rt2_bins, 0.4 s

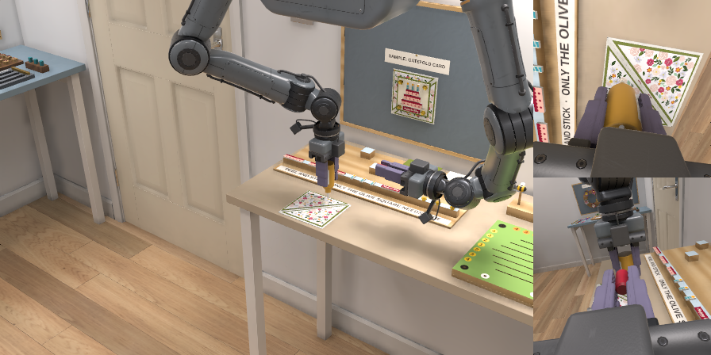R 154 -30 161, 0 100 0, 100 0 0, 15. L 155 135 80, 0 -2 -100, -100 1 0, 35. Base. Camera -1146 -764 963, 67 57 -48, 63 -77 -4

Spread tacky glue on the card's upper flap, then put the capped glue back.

0 128 128 128 128 128 128 255 128 118 142 69 127 128 188 128 128 128
